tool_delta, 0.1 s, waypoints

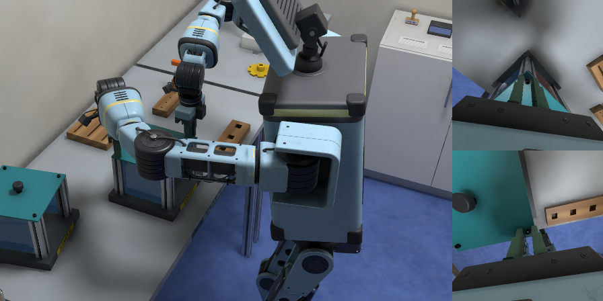R -72 1136 1511, 0 100 0, 39 0 92, 17. L -280 1138 1425, 0 100 0, -20 0 98, 17. Base. Camera 1325, 2 62 78, 100 -3 0

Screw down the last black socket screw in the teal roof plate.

R500500500500500444500 L500500499499500444500 B500500500
